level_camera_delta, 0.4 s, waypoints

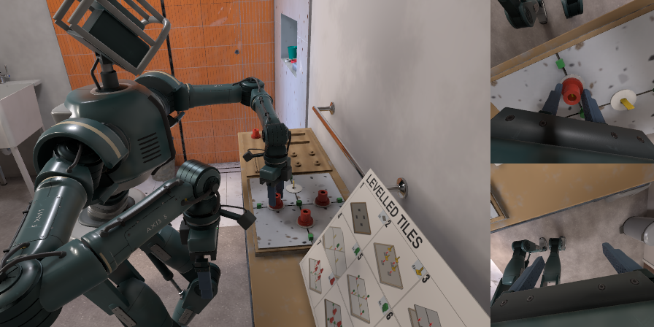R -98 507 520, -1 100 0, 1 0 -100, 110. L 64 582 880, 0 100 0, 53 0 85, 37. Base. Camera 635, -2 46 89, 100 5 0

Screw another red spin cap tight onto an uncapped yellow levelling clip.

R500500500 L500500500500395500500 B500500500
